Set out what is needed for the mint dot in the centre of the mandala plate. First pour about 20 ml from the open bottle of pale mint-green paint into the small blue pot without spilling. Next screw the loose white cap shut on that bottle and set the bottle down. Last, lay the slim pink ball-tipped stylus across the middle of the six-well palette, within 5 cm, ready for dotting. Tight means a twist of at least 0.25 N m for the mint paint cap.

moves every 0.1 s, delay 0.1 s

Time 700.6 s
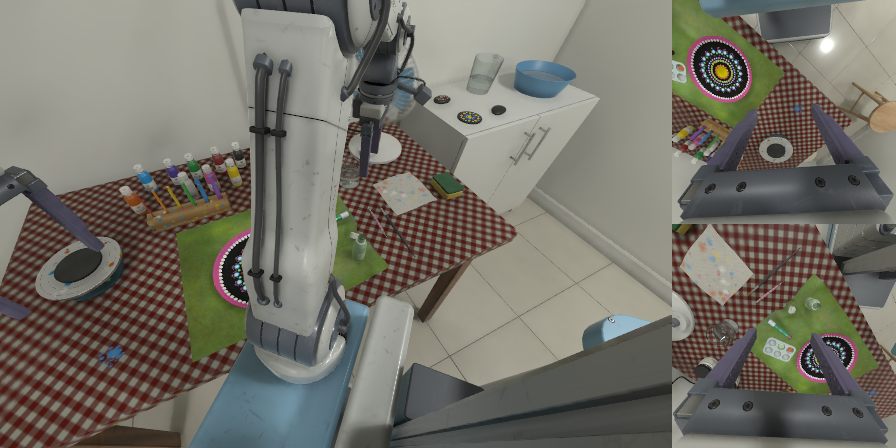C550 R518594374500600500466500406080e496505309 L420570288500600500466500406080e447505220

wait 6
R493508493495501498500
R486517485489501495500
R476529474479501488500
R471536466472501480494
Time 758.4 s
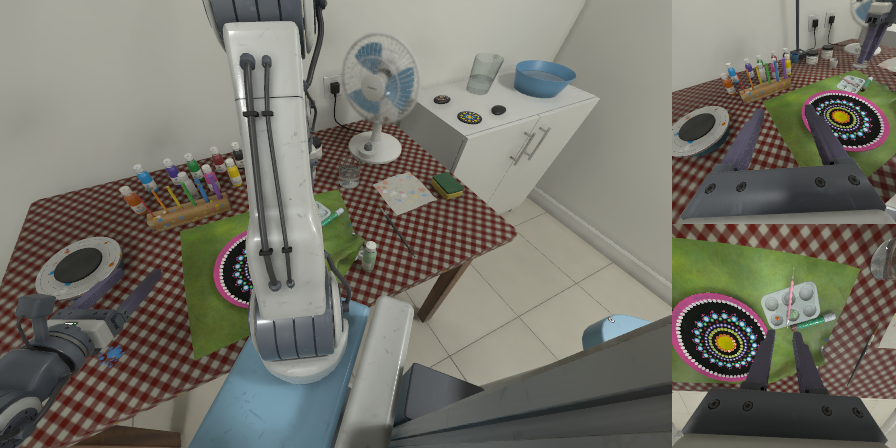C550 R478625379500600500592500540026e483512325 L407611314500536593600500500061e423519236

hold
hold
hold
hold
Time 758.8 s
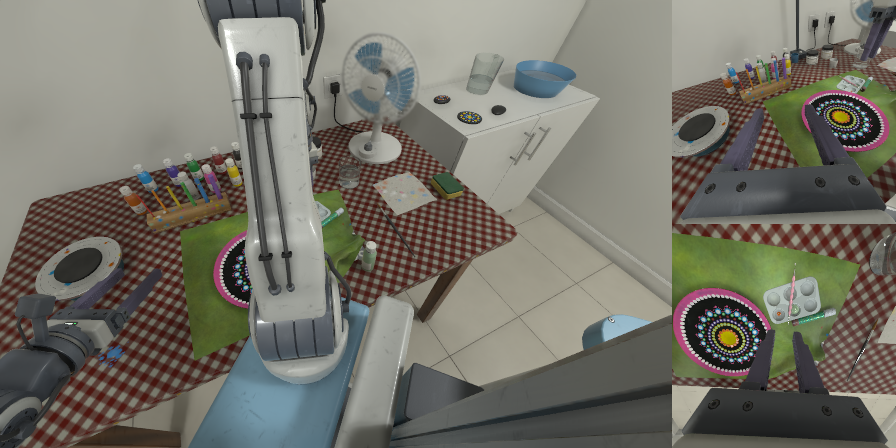C550 R478624378500600500592500540026e483511324 L407611314500536593600500500061e423519236

hold
hold
hold
hold
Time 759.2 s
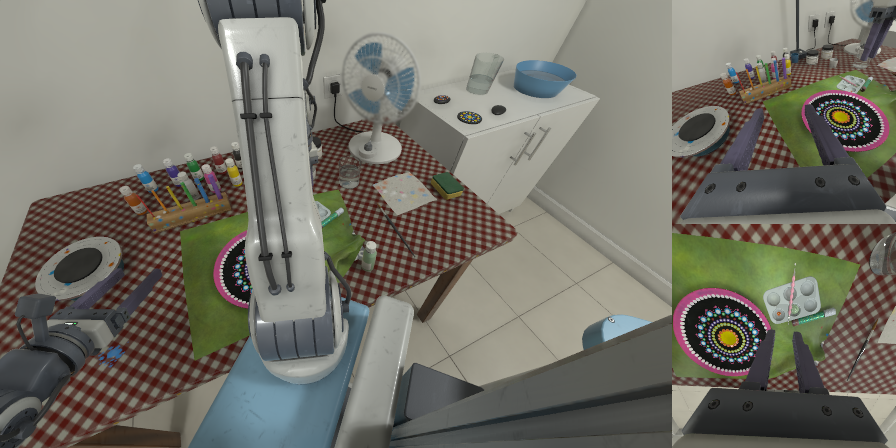C550 R478624378500600500592500540026e483512324 L407611314500536593600500500061e423519236

hold
hold
hold
hold
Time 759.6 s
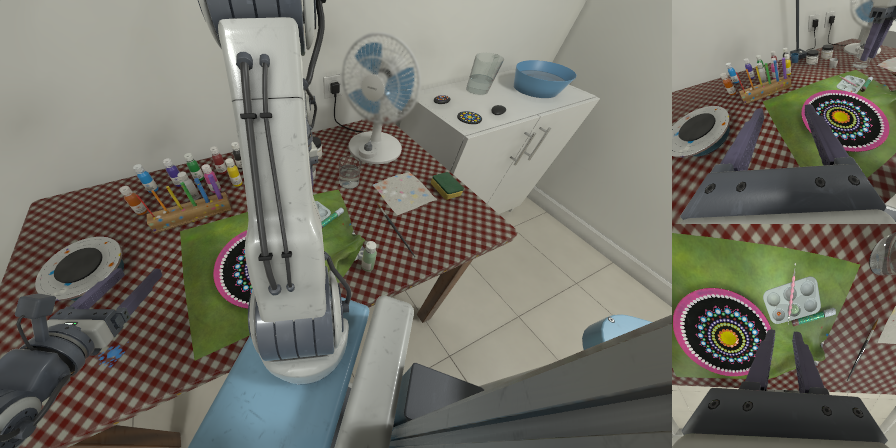C550 R478624378500600500592500540026e483512324 L407611314500536593600500500061e423519236

hold
hold
hold
hold
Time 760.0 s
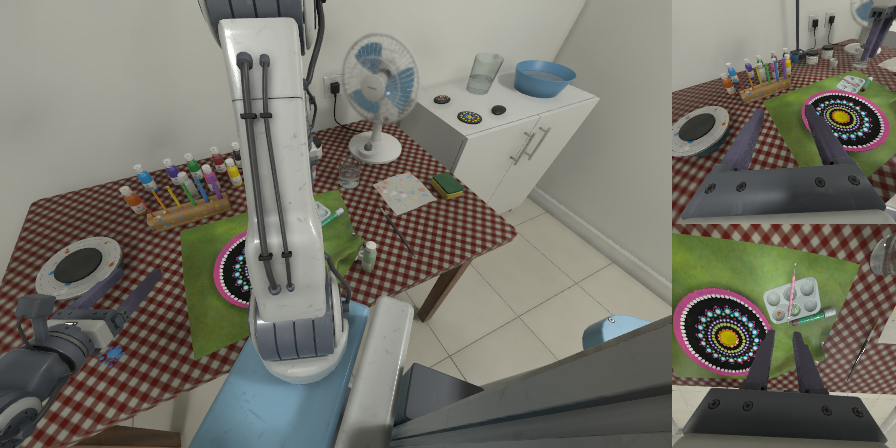C550 R478624378500600500592500540026e483512324 L407611314500536593600500500061e423519236

done
